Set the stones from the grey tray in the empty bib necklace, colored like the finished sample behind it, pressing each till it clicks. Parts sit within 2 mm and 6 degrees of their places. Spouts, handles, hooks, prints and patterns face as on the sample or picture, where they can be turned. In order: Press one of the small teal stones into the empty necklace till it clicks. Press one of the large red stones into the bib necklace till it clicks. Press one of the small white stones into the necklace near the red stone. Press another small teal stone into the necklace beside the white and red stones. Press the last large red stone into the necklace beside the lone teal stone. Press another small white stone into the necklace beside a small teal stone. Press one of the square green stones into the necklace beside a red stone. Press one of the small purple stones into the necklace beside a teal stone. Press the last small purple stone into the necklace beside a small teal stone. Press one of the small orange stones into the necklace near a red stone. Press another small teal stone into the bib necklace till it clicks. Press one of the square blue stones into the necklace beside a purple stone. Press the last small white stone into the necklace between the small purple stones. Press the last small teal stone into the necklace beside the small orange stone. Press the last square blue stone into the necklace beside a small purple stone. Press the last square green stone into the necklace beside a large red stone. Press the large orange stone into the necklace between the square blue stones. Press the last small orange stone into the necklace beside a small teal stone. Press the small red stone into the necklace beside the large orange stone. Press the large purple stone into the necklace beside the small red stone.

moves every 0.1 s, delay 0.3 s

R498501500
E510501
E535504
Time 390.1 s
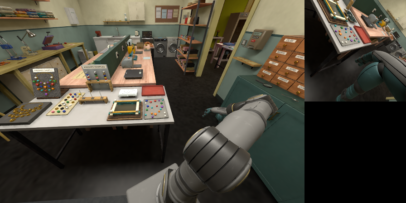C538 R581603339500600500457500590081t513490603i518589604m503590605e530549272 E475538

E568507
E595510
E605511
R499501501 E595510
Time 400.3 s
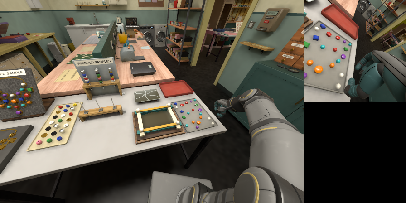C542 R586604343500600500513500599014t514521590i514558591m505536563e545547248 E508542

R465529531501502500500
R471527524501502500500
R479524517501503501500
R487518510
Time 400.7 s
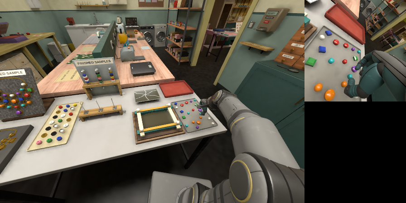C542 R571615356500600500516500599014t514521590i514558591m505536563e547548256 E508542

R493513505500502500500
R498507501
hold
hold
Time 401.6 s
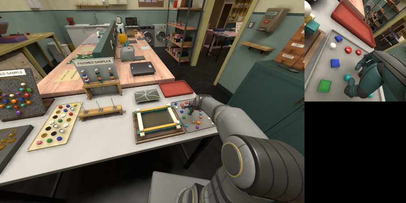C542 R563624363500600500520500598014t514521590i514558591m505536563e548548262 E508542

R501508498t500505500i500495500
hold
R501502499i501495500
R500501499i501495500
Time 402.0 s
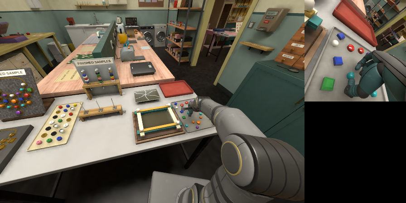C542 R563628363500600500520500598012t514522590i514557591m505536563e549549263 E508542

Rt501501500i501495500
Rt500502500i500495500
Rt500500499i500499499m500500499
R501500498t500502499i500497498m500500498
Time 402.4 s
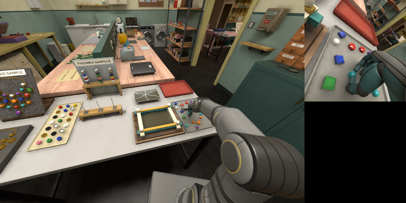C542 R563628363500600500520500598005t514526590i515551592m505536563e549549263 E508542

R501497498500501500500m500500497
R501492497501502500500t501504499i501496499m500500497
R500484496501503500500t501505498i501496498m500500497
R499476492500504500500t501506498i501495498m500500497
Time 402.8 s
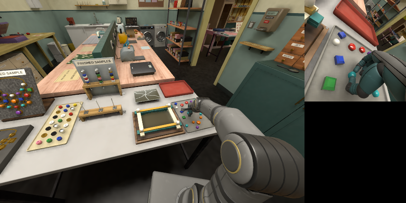C542 R563628363500600500520500598005t514526590i515549591m505537561e549549263 E508542

R498467485500505500500t501507497i501494497
R497462476500505500500t501508497i501493497m500500498
R496461469500504500500t501508496m500500498
R495462464500504501500t501509496i502492496m500500498
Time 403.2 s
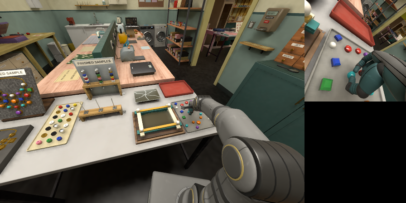C542 R563621361500600500525500597005t515526591i516549592m505537558e547548258 E508542

R495465464500505501500
R495468465499505500500t501510495i501491495m500501498
R496474472499504500500
R498479478499503500500
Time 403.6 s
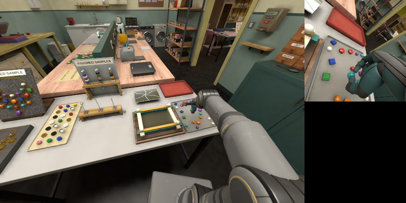C542 R561605349500600501531499595004t515526591i517549592m505537555e542548242 E508542

R499488487
hold
hold
hold
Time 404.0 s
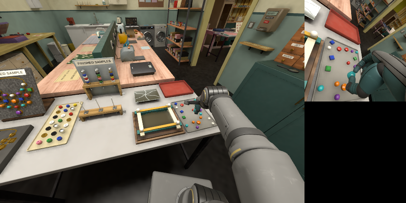C542 R560597340500600500535500594005t515526591i515549592m505538554e540550234 E508542

hold
hold
B500504503
B501511510
B502519517
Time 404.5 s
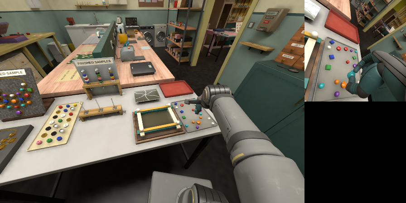C542 R560596340500600500535500594005t515526591i515549592m505538554e540550234 E508542

R499500499 B503526524
B503534530
B503541537
B504547542
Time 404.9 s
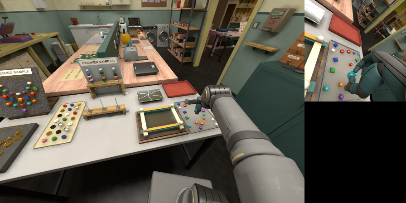C542 R560597340500600500535500594005t515526591i515549592m505538554e538550235 E508542

B504553548
B504558552
B504562556
B504566559
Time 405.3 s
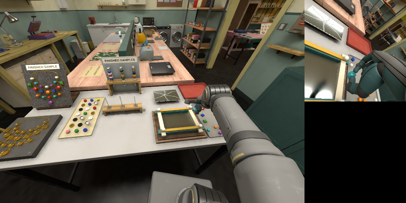C542 R560596340500600500535500594005t515526591i515549592m505538554e537550235 E508542

B504569562
B504571564
B504571565
B504572565
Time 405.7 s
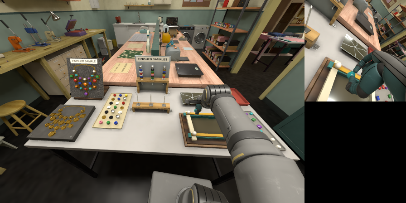C542 R560596340500600500535500594005t515526591i515549592m505538554e536550235 E508542

B504571564
B504570562
B504567560
B504564558
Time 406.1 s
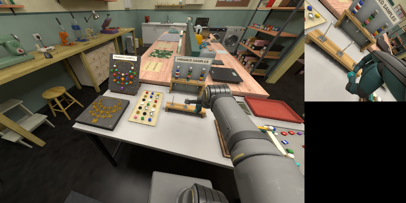C542 R560596340500600500535500594005t515526591i515549592m505538554e536550235 E508542

B504560554
B504555550
B504549545
B503543539
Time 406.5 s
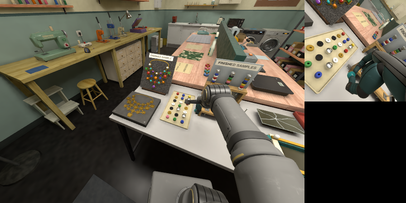C542 R560596340500600500535500594005t515526591i515549592m505538554e537550234 E508542

B503537533
B503530527
B502522520
B501514513
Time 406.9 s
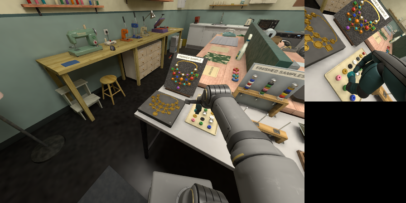C542 R560596340500600500535500594005t515526591i515549592m505538554e538550234 E508542

B501506506
hold
hold
hold
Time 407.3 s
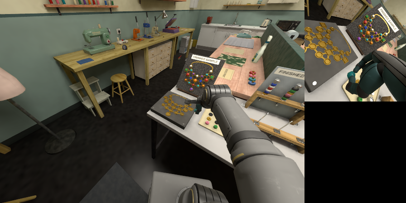C542 R560596340500600500535500594005t515526591i515549592m505538554e540550234 E508542

hold
hold
R501506507500498500500
R501511516500495500500
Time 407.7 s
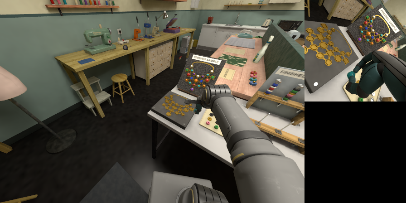C542 R560596340500600500535500594005t515526591i515549592m505538554e540550234 E508542

R502516528500493500500
R502519535500491500500
R502521541501491500500
R503523544501491500500
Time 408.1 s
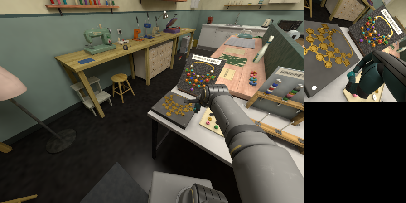C542 R560599346500600500530500595005t515526591i515549592m505538554e542548240 E508542

R503524543501491500500
R503525540501491500500
R502523532501491500500t500510496i502490495m500500499
R502520524501491500500
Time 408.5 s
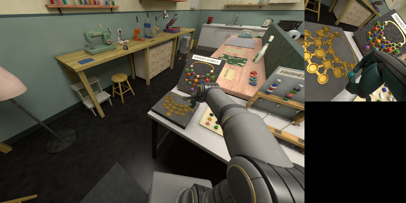C542 R561608363500600499519501598005t515526591i515549592m505538554e547548257 E508542

R501515514501492500500
R501510507501493500500
R501505501
hold
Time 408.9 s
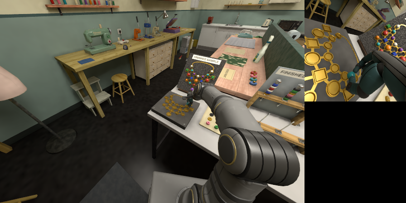C542 R561615373500600500507500600005t514526591i515549592m505538553e550550268 E508542

R500501498
hold
hold
R500505499t502516492i503486491m500500501
R500509499t503522486i504480485
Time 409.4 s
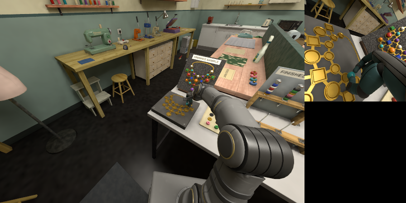C542 R562617374500600500504500600005t514526591i515549592m505538553e551550269 E508542

R500511499t503521487i504481486
R500509498t502517490i503485490m500500499
R500508498t501513493i502489493m500501498
R501509498t501512494
R500512499
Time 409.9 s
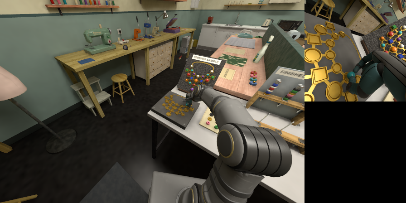C542 R561620374500600500504500600005t514526591i516549592m505538553e551551270 E508542

R500516498t502514493i502487492m500500501
R500516498t502516492i502486492
Rt503518491i503484490
Rt503520490i504482489
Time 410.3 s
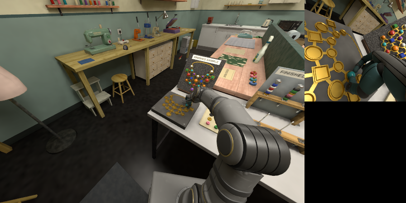C542 R562621375500600501504499600005t514526590i516549592m505539552e551551271 E508542

R500514499498500500500t503521489i504480487
Rt504522488
hold
R499510499t501512495i502489494
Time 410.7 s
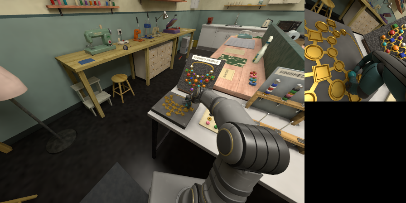C542 R562622375500600502504498600006t514526589i515549591m505538553e551551272 E508542

R499505499t499500500i500499500
R499501499t499499500i499501500
R499499499t499498500i499502500
R500496498t500499500i500501500
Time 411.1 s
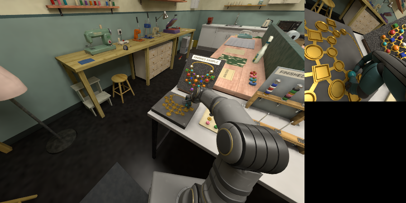C542 R562621375500600500504500600006t514526590i516549591m505538553e551551272 E508542

R500492498t501499500i500501500
R500486498500501500500t500493500i499509500m500499502
R500478499500502500500t500493501i499510500m500499504
R499467501500503500500t500496501m500500505
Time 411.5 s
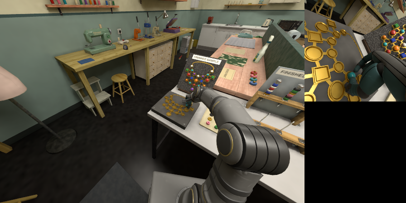C542 R562620374500600500504500600008t513524590i515551591m505538553e551551270 E508542

R498457504m500500505
R496452507500502500500m500500505
R495452509500502500500m500499504
R495458509500502500500
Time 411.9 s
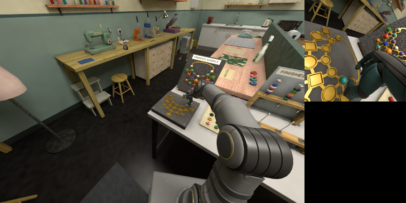C542 R561608375500600500507500600018t514518591i514560591m505538558e550550269 E508542

R496465507500502500500
R497477503
R499489500
hold
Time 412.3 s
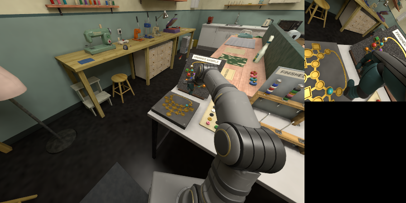C542 R559592379500600499509501600018t514518591i514560591m505537562e550551272 E508542

hold
hold
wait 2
B500496497
B499490492
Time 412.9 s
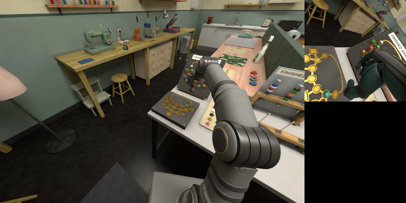C542 R559589380500600499510501599018t514518591i514560591m505537562e550552273 E508542

B497482485
B496474479
B495467473
B494461468
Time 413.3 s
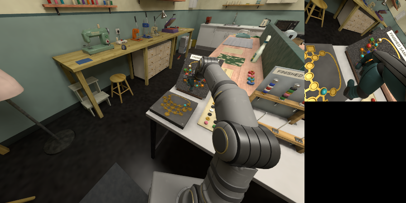C543 R559589379500600499510501599018t514518591i514560591m505537562e550552273 E508542

B493455463
B492450458
B491445453
B490440450
